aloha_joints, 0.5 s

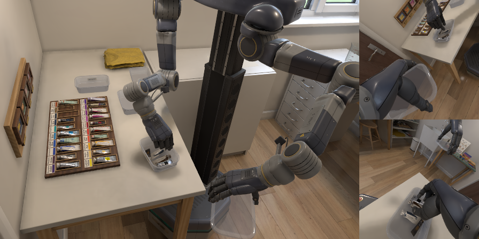R joints -51 20 28 89 27 -94 -49, 355 84 75, -21 3 -98, 16 99 0, 15, tips 15 25 124, 16 68 126, 7 43 75, -10 40 66, -21 39 59. L joints 84 88 -107 78 -49 62 98, 424 419 153, 0 0 -100, -50 87 0, 96, tips 16 17 121, 22 -113 120, 4 -108 124, -12 -110 120, -28 -105 102. Torso joints 666. Base. Camera 919 578 804, -61 -48 -63, -67 74 9
[1.467, 1.538, -1.875, 1.355, -0.863, 1.082, 1.707, 1.00, 0.016, 0.017, 0.121, 0.022, -0.113, 0.120, 0.004, -0.108, 0.124, -0.012, -0.110, 0.120, -0.028, -0.105, 0.102, -0.886, 0.353, 0.496, 1.559, 0.478, -1.648, -0.849, 0.16, 0.015, 0.025, 0.124, 0.016, 0.068, 0.126, 0.007, 0.043, 0.075, -0.010, 0.040, 0.066, -0.021, 0.039, 0.059, 0.666, 0.000, 0.000, 0.000]

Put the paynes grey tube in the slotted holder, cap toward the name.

[1.468, 1.538, -1.875, 1.355, -0.863, 1.082, 1.708, 1.00, 0.011, -0.015, 0.124, 0.022, -0.081, 0.127, 0.004, -0.096, 0.125, -0.011, -0.096, 0.124, -0.028, -0.104, 0.103, -0.876, 0.255, 0.510, 1.606, 0.527, -1.632, -0.894, 0.16, 0.015, 0.025, 0.124, 0.015, 0.068, 0.126, 0.007, 0.043, 0.075, -0.010, 0.040, 0.066, -0.021, 0.039, 0.060, 0.666, 0.000, 0.000, 0.000]
